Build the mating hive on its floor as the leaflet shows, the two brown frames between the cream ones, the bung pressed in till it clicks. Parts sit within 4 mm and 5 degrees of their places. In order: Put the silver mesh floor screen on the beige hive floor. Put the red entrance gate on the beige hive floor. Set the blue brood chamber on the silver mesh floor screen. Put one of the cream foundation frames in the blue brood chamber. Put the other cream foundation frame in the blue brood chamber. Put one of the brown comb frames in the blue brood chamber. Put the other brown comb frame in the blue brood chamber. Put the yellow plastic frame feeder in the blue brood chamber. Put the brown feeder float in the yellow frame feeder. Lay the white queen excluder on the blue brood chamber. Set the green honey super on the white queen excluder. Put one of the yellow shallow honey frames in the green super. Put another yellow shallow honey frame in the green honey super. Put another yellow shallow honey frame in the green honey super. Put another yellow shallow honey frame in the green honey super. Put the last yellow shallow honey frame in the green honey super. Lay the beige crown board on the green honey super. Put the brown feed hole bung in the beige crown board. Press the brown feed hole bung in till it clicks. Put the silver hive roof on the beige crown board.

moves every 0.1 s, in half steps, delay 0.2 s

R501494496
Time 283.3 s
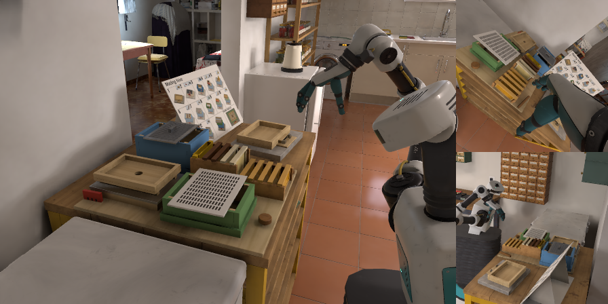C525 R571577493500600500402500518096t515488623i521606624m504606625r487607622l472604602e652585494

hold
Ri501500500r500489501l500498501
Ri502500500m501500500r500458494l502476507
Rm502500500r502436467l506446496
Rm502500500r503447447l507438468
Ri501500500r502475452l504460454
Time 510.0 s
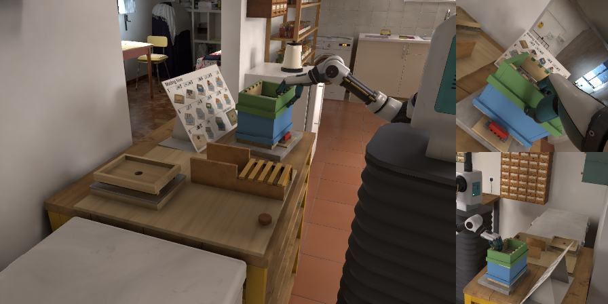C525 R558597576468594512410465526016t515530624i521562625m503560625r488558622l471558609e656594525

R499502504
R498498502497500497500
R496496501495500493500
R496496501495500493500
R496498501497500495500
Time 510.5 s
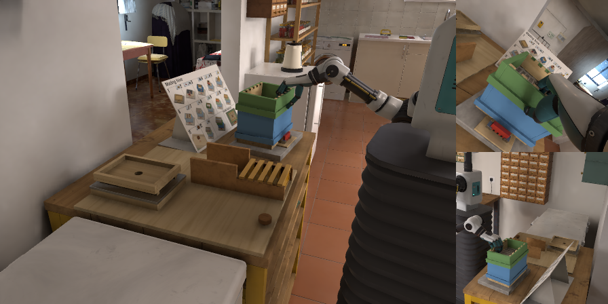C525 R558598577469595507410468528016t515530624i522562625m503560625r488558622l471558609e655593527

R498496498498500498500
R499496496500500498500
R499498496
R501500496l502499500
hold
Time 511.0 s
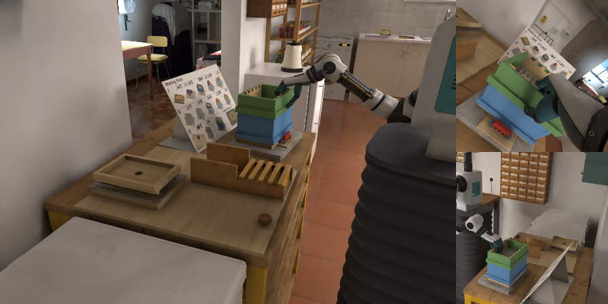C525 R558598577472596506408472529016t515530624i522562625m503560625r488558622l471558609e652593527

hold
hold
hold
Rl500498499
hold
hold
R500496498
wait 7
R500496498500500500500t499521493i499486495m501496498r500497499l500499500
Rt499506499i500496499m500499500r500499500
Rt500499500i500501500m500501500r500501500l500501500
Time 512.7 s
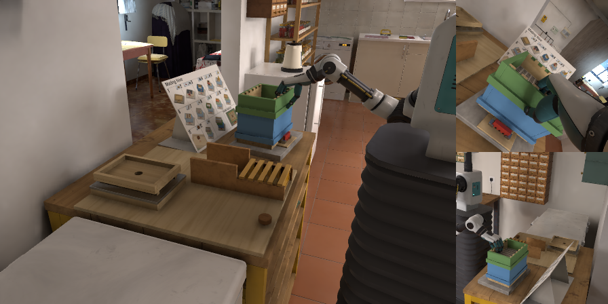C525 R558598577472596505408472529016t515530624i522563625m504560625r488558622l472558609e653593527

Rt500497500i500503500m500503500r500504500l500503500
Rt500495500i500505500m500507500r500506499l500507500
Rt499489499i500513499m500514499r500511499l499513501
Rt499491500i499510500m500511500r500512500
Rt500495500i499505500r500510501l500511500
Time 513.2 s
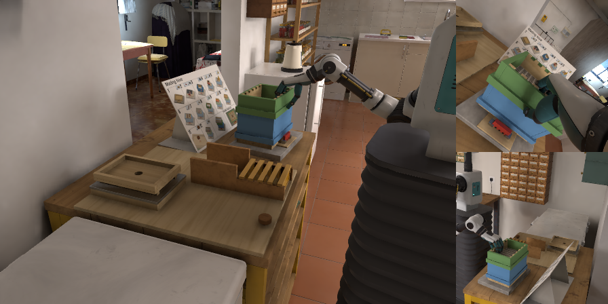C525 R558598577472596505408472529025t515526625i522567626m504565625r488562621l472563609e653593527

Rl501506499
Rt500501500
R499494496t500501500r500501500
R499484496
R499468496
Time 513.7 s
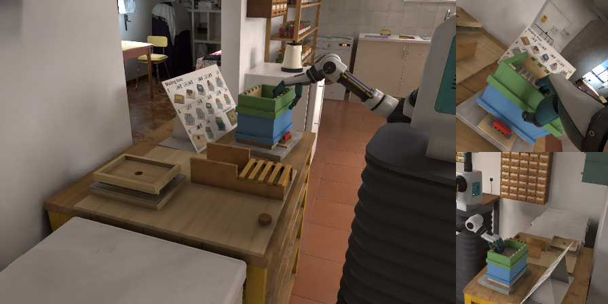C525 R558598577472596505408472529040t515519625i521574625m504574625r488574622l472576609e653593527

R500450498
R500440498
R498442498
R498454498
R499474496
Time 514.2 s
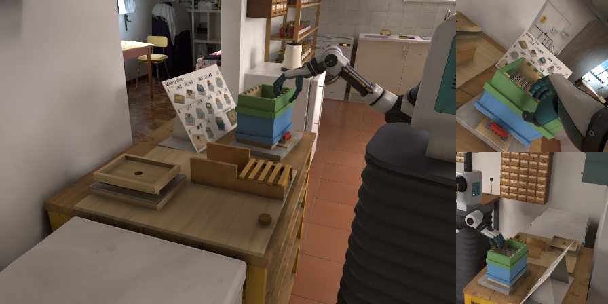C525 R558588577472596506408472529040t515519625i521574625m504574625r488574622l472576609e651589532

R501488496
hold
hold
hold
Rt500499500i500502500
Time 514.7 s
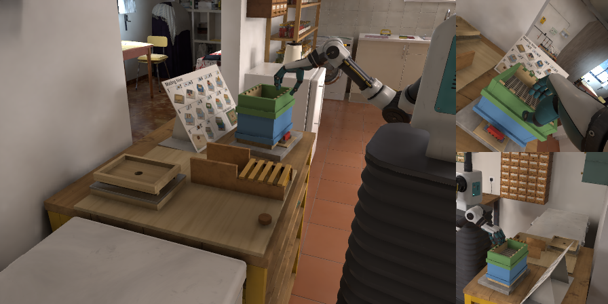C525 R558584577472596505408472529040t515519625i521574625m504574625r488574622l472576609e650588533

Rt500492501i501510502m501506501r500494498l500498500
Rt500480501i502522501m501517502r501477485l503484496
Rt500473499i502524500m502526501r502467464l506469481
Rt500476497i502521497m502526499r502473450l506465460
Ri501512497r501488461l503479457
hold
Rl501500490
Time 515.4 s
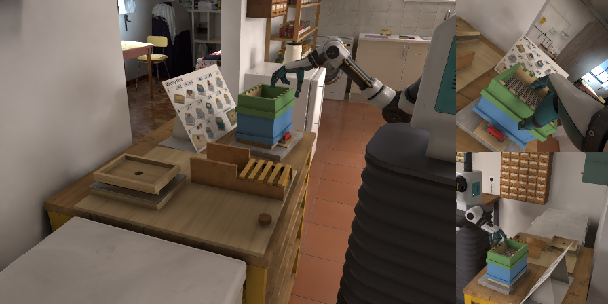C525 R558584577472596505408472529095t515492624i523602625m506602626r490540579l478540581e650588533

Rr501500498l501500498
Rl500500498
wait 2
Rl500501499
R506494491498502498500t500518502i500489500m500488500
R516488481497506493500
R531486470494514489500t500516501m500489500
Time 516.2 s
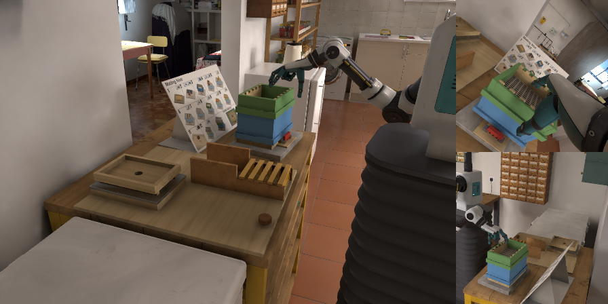C525 R558584576473596505408472529096t515491623i523602626m506604626r491540567l478539560e650588533

R546488459492520482500t500511500i501491500m500488500
R556494451490524479500t500512500i501488500m500488500
R558500447490526479500t500515500i500488500m500488500
R553506452492524480500t500512500i500489500m500488500
R541508462493518484500t500509500i500488500m500488500
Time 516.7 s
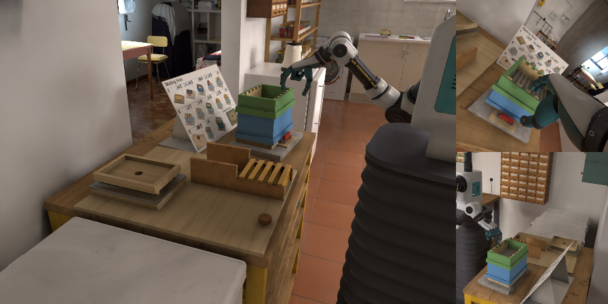C525 R570583566487599502412487546052t515515625i524582626m506584626r491540567l478539559e654590531

R526506475496510489500t500509500i500488500m500488500
Rt500508500i500488500m500488500
Rt501511497i499494498m500494498r499501498l500500499
Rt500503500i500496500m500496500r499501499l501500500
Rt501513496i499493498m500494497r500500499l500500499
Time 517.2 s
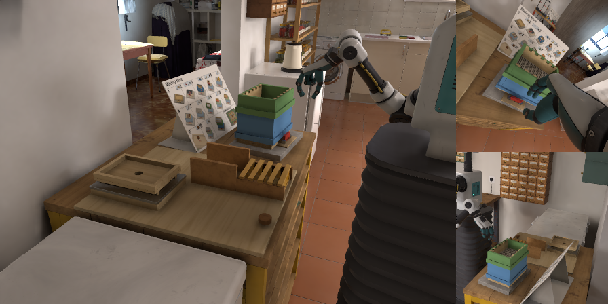C525 R577584561495600500416496554021t515529624i524565625m506566625r490540566l478539559e654592528

Rt503525490i498486496m499487495r500500497l500500498
Rt500503499i500498499m500497499r501500500l500499500
R497498495t499489504i501506502m500504503r500500501l500500501
Rm501507504
R497498497t499490503
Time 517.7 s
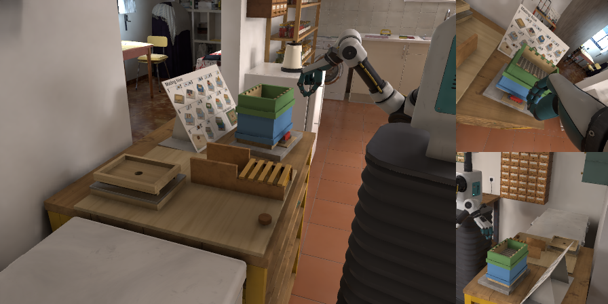C525 R577584561495600500416496554005t516540622i523560624m506560623r491540565l479539559e654592528

Ri500501500
hold
hold
B500501501
B498504508
B495512522
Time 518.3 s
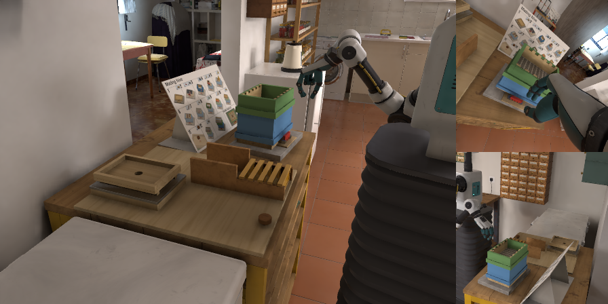C525 R576585561495600500416496554018t515530624i524564625m506564625r490540566l478539559e653592528

B491520538
B487528552
B484533564
B483537571
B482538573
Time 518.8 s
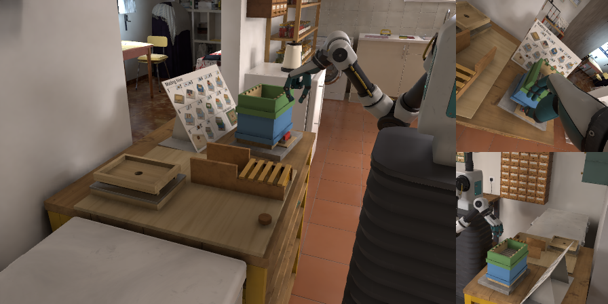C525 R557585539495600499409496541019t515530624i524564625m506564625r490540566l478539559e637593517

B482537571
B483533565
B486529557
B490523544
B494515528
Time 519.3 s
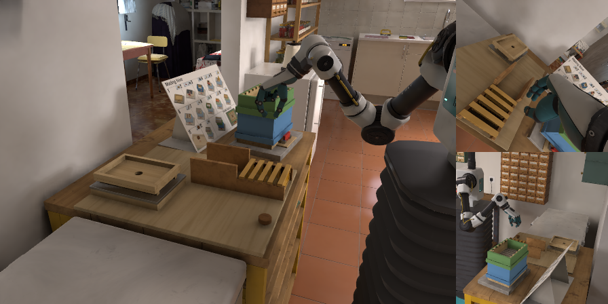C525 R533584498495600498402496517019t515530624i524564625m506564625r490540566l478539559e617592498

B497507512
hold
hold
hold
hold
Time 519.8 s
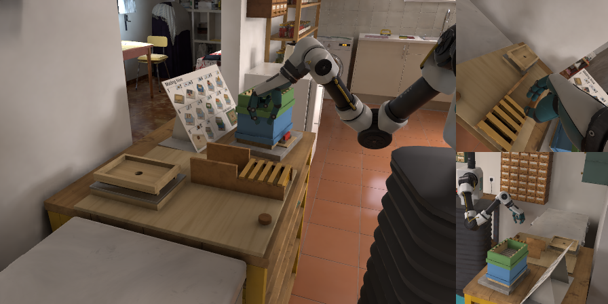C525 R529585490495600497401496512019t515530624i524564625m506564625r490540566l478539559e614592494

hold
hold
hold
hold
hold
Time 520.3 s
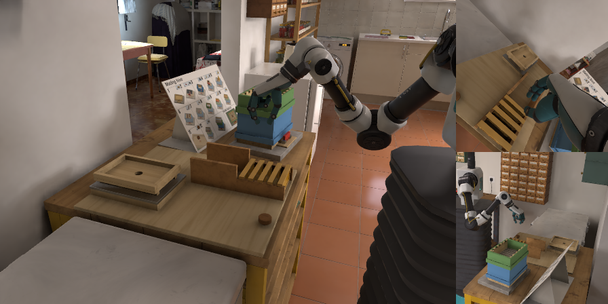C525 R530585489495600498401496512019t515530624i524564625m506564625r490540566l478539559e613592493

hold
R508514493500504500500
R516532491500506498500
R527556489501510496500
R535568489503514497500
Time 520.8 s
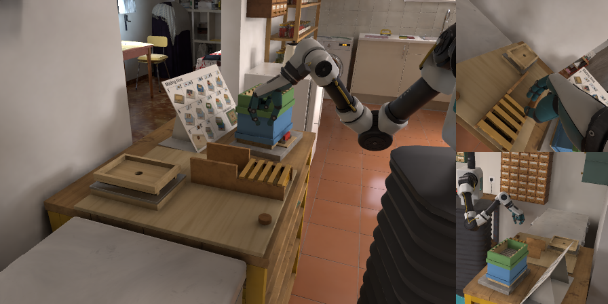C525 R532589489496600498401497515019t515530624i524564625m506564625r490540566l478539559e616594491

R543580489502516498500
R548582488503516497500
R549578490503516497500
R545572489503514497500
R537558491502512498500
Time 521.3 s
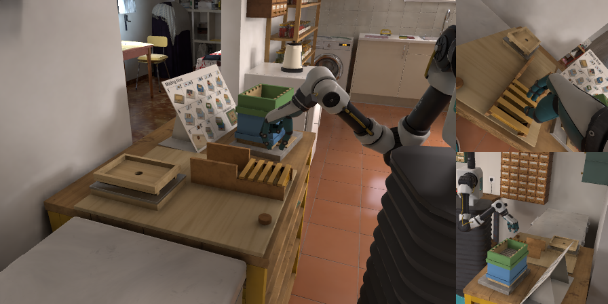C525 R542608487498600499404499528019t515530624i524564625m506564625r490540566l478539559e633603479

R524540493500508498500
R511520496
R503506497
hold
R498498498
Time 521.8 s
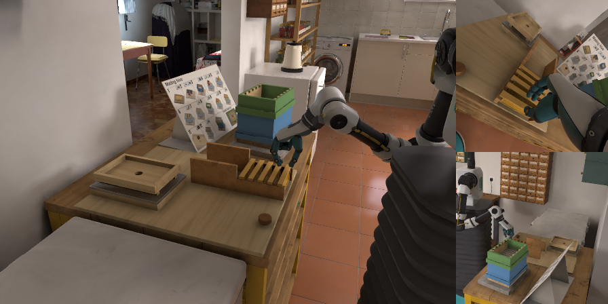C525 R548617486499600500406500533019t515530624i524564625m506564625r490540566l478539559e642605472

hold
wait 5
R498498500
hold
hold
hold
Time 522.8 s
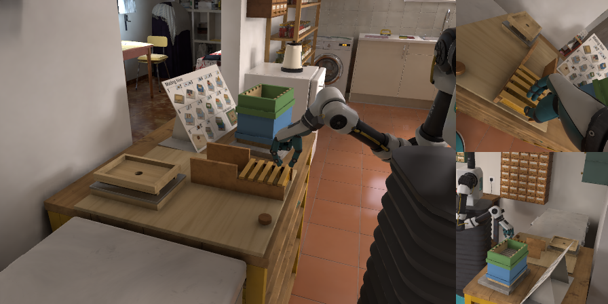C525 R548618486500600500406500533019t515530624i524564625m506564625r490540566l478539559e642605472

R501514496500502500500
R503532497
R503540497
R503532497
R505520495
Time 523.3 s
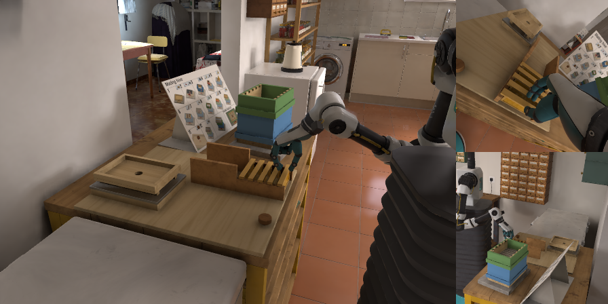C525 R548624486500600500406500534019t515530624i524564625m506564625r490540566l478539559e644606470

R507510495
R507506495
R507504495
Rm500502501
hold
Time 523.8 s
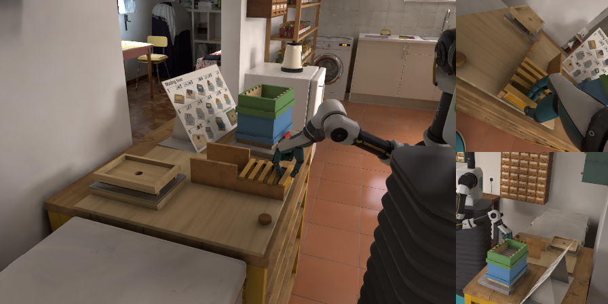C525 R550626486499600500406499534019t515530624i524564625m506564625r490540566l478539559e647606468

hold
hold
Rt500506500i500496500m500495500
hold
Ri500496500m500494500
Rt500501500i500499500m500499500
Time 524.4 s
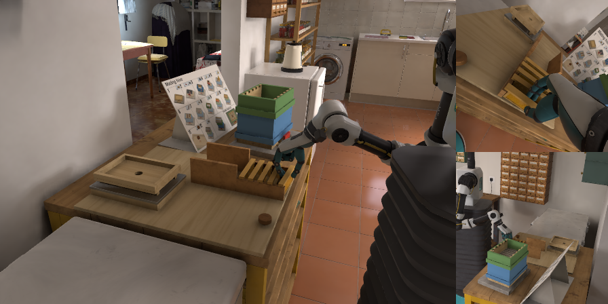C525 R550626486499600500406499534015t515532625i524563625m506562626r490540566l478539559e648606468

Rt501511496i499495498m500495497r500500499l501500499
Rt502521492i498491497m499491495r500500497l501500497
Rt503528488i498487495m499487494
Rr500500497
R498490498r500500497l501500498
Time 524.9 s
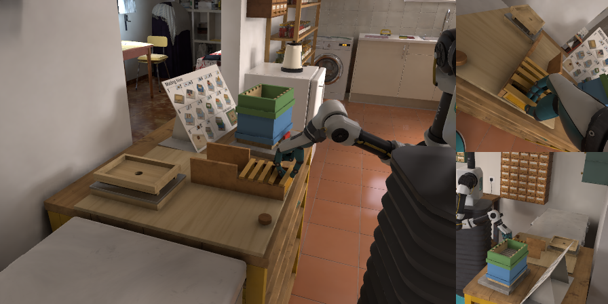C525 R550626486499600500406499534011t515535624i523561625m506560625r490540564l479539558e648606468

R498474498m499487494l501500498
R498450498r500500497l500500498
R498428500t503525490r500500497l500500498
R488420510502508500500
R471426531504522501500r500501498l500501498
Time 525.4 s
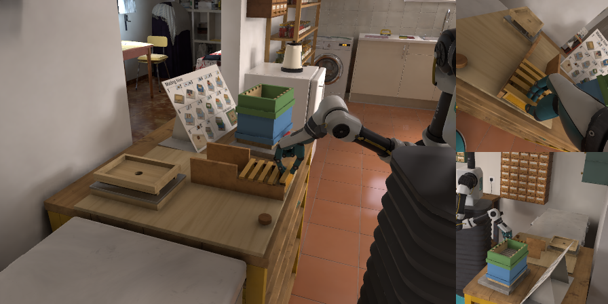C525 R550620485499600500406500534010t515535624i524561625m506560625r490540560l479539554e645605472

R457438548506534499500
R453446557506538499500
R452448559506538501500r499501498l500501499
R454448562505538503500
R454446564505540503500
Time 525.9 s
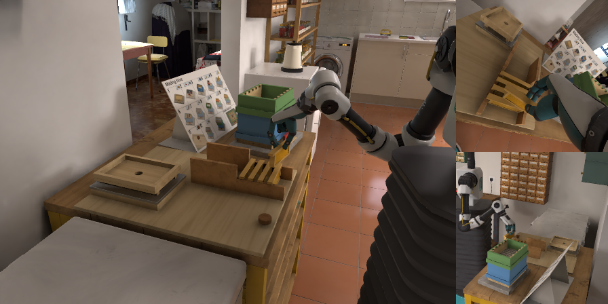C525 R542604496499600503417498555010t515535624i524561625m506560625r490541558l479540552e624604477

R456448562505538503500r500502499l500501499
R456446562505538503500
R459446565505538503500
R461446567505540503500
R465446566505540503500
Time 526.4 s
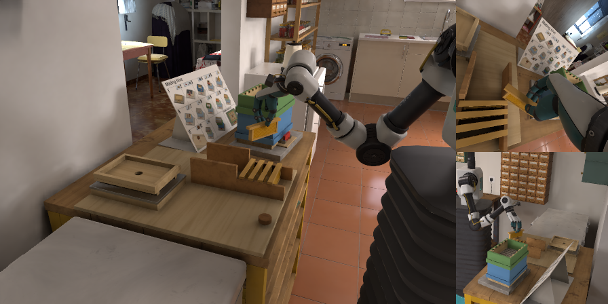C525 R529589516499600508443493582010t515535624i524561625m506560625r490543556l478542551e602596480

R471446567503538503500
R475446570503538503500
R481450572503538503500
R485452570502540502500
R494458568501540504500
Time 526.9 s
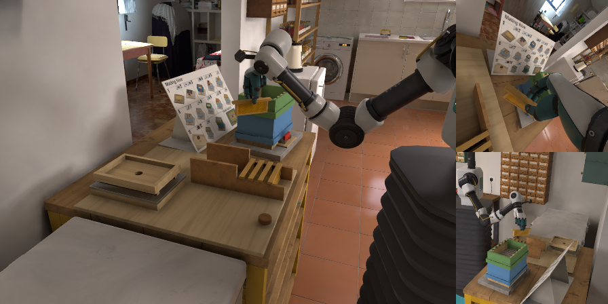C525 R522578532500599510472490595010t515535624i524561625m506560625r490543556l478542551e585583485

R500464567499538504500
R506472567499538504500
R513478564497538503500
R521486562497538503500
R529494557495538503500
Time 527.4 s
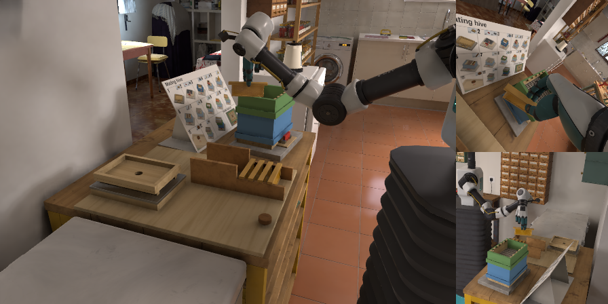C525 R521569551501600509507491599010t515535624i524561625m506560625r490543556l478542551e577568490

R534502552493538503500
R537506547493536503500
R537510539494532501500
R531510525496524501500
R522506513498516502500
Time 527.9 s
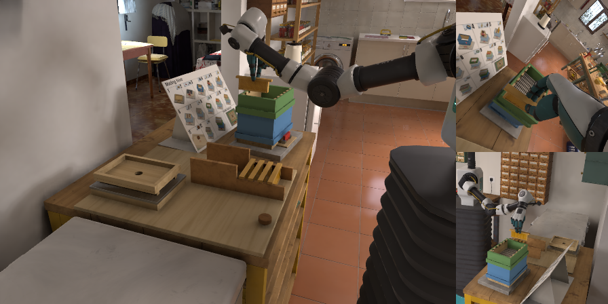C525 R529570565500600503539497592010t515535624i524561625m506560625r490543556l478542551e576558496

hold
hold
hold
hold
hold
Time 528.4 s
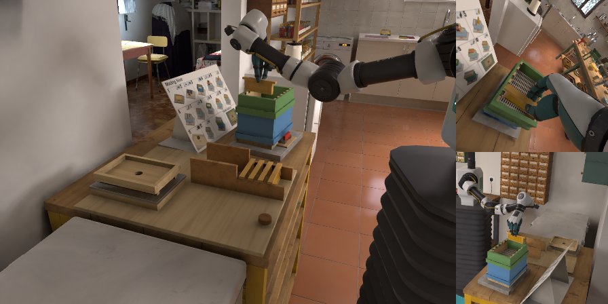C525 R532572568500600501548499588010t515535624i524561625m506560625r490543556l478542551e576557498

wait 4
R505494497
hold
R505494497
hold
hold
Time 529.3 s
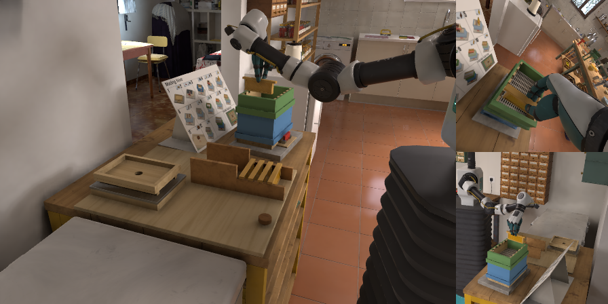C525 R532572568500600501548499588010t515535624i524561625m506560625r490543556l478542551e576558498

hold
R508502502498494502500
R513512507498488502500
R515532507500488502500
R511548504500490502500
R506552499500494502500
R502542498
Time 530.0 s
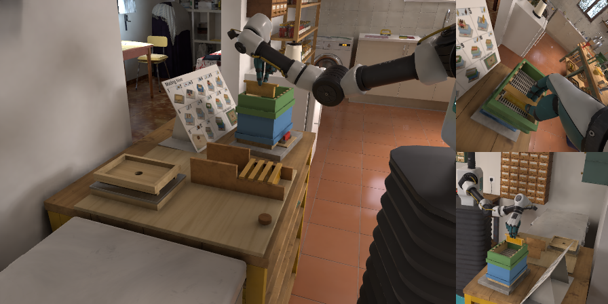C525 R534578570499600500541501591010t515535624i524561625m506560625r490543556l478542551e582563500

R501524496
hold
hold
hold
hold
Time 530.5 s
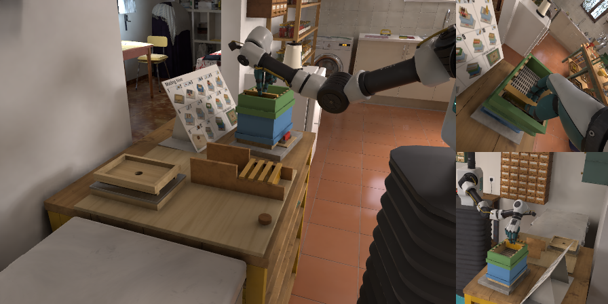C525 R534585570498600500540501592010t515535624i524561625m506560625r490543556l478542551e584566500

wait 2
R497498495
R493500492500502500500
R495502493
R501504496
R504502499
R507502504
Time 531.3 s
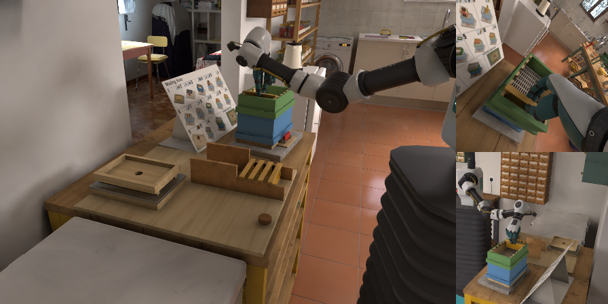C525 R533586569498600500541501591010t515535624i524561625m506560625r490543556l478542551e583566499

R509502506
R509500506
R510498500
R513498497
R510500494
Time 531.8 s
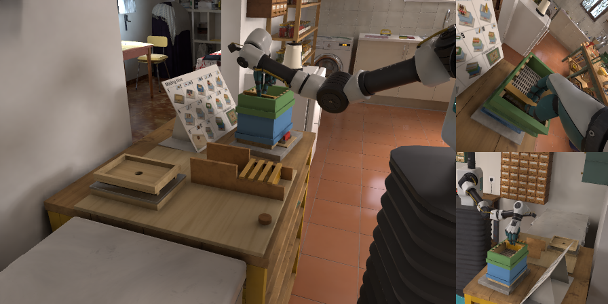C525 R534587570498600499540501591010t515534624i524560625m506559625r490543556l478542551e584566500

R504498491
R501500488
R499500487500500500500
R501496494
R502494500
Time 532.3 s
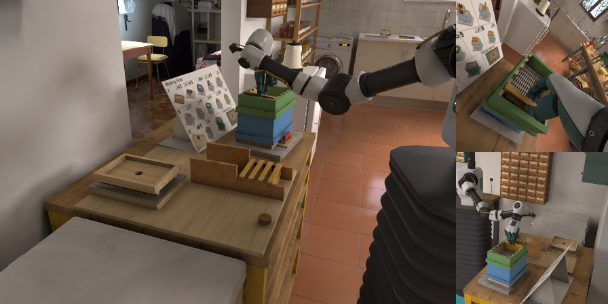C525 R535587569498600500541501591010t515535624i524561625m506560625r490543556l478542551e585568500

R502496502
R500498502
R498498500
hold
Rt501525490
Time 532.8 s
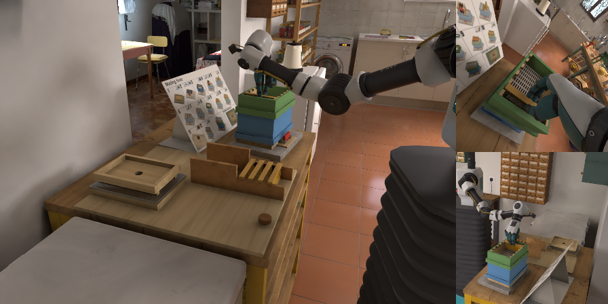C525 R534588570498600499541501591010t515535624i524561625m506559625r490543556l478542551e584567499

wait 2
Rt501513496i499494498m500494497
Rt501500500i500499500m500499500
Rt500498500i500502500m500502500
Rt500498500i500503500m500503500
hold
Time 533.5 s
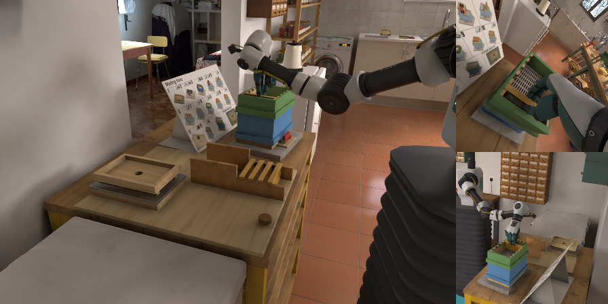C525 R534588570498600500541501591013t515532625i524561625m506560625r490543556l478542551e584567499

Rm500501500
R503486497i500498500
R503470497
R498454489502496500500
R489450475502486500500t500498500r500499502l500499501
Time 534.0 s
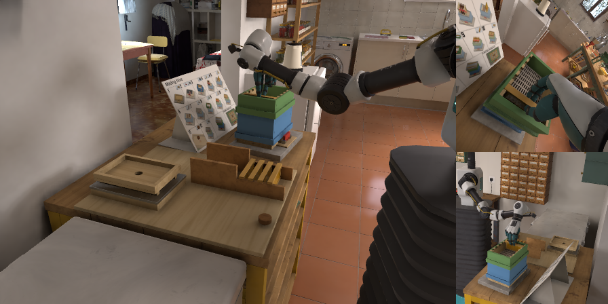C525 R534586570498600500541501591015t515532625i524562625m506563625r490543556l478542551e584566500

R480458459504476501500t500499500i500501500r500498506l501498505
R475474446504468499500r500499505l500498504
R477492438504464499500r500499503l501498506
R481502435504462499500r500498504
R488512434504462499500l501499504
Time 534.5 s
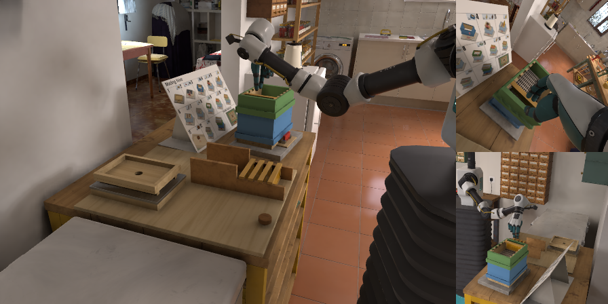C525 R528578558498600503517497599017t515531625i524563625m506563625r490541561l478539556e584570497

R492520431502460498500
R499526430500462498500r500500502
R503530429500462498500
R507534430500462498500r500501501
R511536431498462498500r500501501
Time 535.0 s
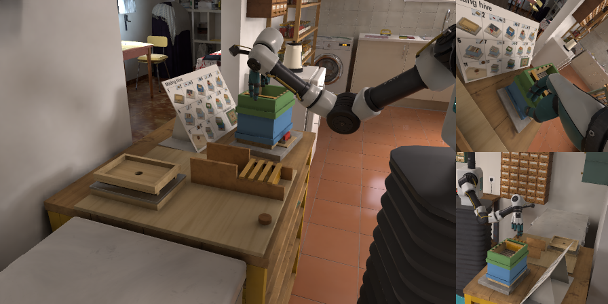C525 R527584543499600505486495599017t515531625i524563625m506563625r490539565l479539559e593583492

R513538431498462498500
R515540430498462498500
R517540430498462498500
R519542430498462498500
R519540432498462498500
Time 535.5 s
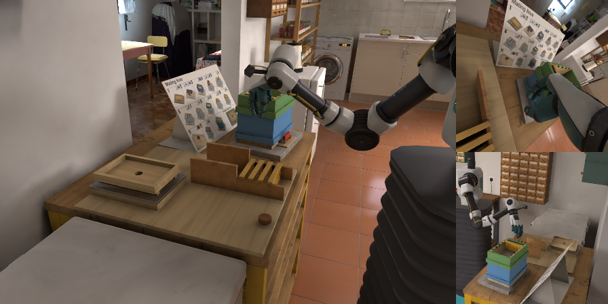C525 R530595525499600504453496588017t515531625i524563625m506563625r490540566l479539559e606593488

R519538432497462497500
R519538430497460497500
R519538430498460500500
R521536433498462500500
R521534433496464499500
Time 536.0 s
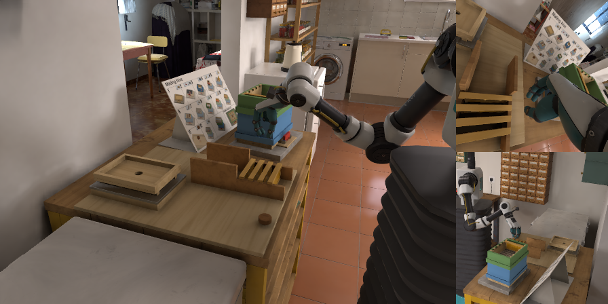C525 R534606508500600503426498567017t515531625i524563625m506563625r490540566l479539559e620601482

R521536433496462499500
R520536437498464500500
R518530445498468500500
R514522456498476500500
R508512471498484502500
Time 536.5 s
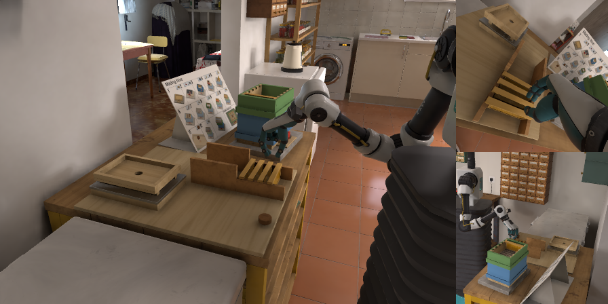C525 R540616491500600501408500538017t515531625i524563625m506563625r490540566l479539559e631605474

R503506486
hold
hold
hold
hold
hold
